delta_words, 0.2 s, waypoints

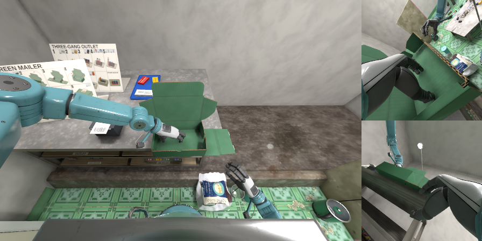R 235 610 189, -61 26 75, -17 -96 20, 55, tips 15 11 125, 21 81 125, 4 82 125. L -44 524 307, 1 98 18, -100 2 -3, 70, tips 15 -4 124, 21 -88 125, 4 -89 125. Base. Head 0 50. Camera 1392, 0 77 64, 100 0 0

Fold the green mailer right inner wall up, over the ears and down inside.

R left 11 up 6 away 30 tipaway 0 close 1t500500500i500500500 L left 2 down 11 tipaway 0 open 1t502499501i501495499m500500500 B500500500
